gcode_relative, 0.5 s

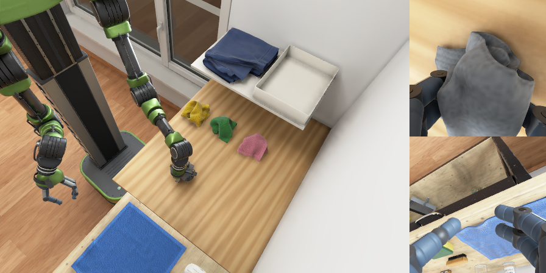R 376 -362 231, 40 -11 -91, 33 94 4, 37, tips 0 -27 146, 12 27 146, -12 27 146. L 583 74 29, -9 30 -95, 29 -91 -31, 22, tips 0 19 146, 12 -21 147, -12 -19 147. Base. Camera 953 -297 1241, -30 43 -85, 77 64 5

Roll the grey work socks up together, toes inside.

T2 G91 G1 X3.5 Y-1.5 Z44.7 A-11.7 B-3.8 C2.2 S18.2
